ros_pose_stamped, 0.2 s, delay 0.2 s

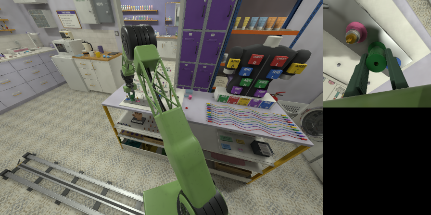R 920 212 898, 1 0 -100, -46 89 0, 31. Base. Head -16 40. Camera 22 172 1495, 74 -21 -64, -27 -96 0
pose: {position: {x: 0.9200, y: 0.2118, z: 0.8979}, orientation: {x: -0.235, y: 0.972, z: -0.001, w: 0.003}}
gripper: {position: 0.0313}
base: {forward: 0.0000, left: 0.0000, turn_left: 0.000}
head: {pan: -0.273, tilt: 0.697}

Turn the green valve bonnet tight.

pose: {position: {x: 0.9201, y: 0.2123, z: 0.8965}, orientation: {x: -0.284, y: 0.959, z: -0.001, w: 0.003}}
gripper: {position: 0.0463}
base: {forward: 0.0000, left: 0.0001, turn_left: 0.000}
head: {pan: -0.274, tilt: 0.697}
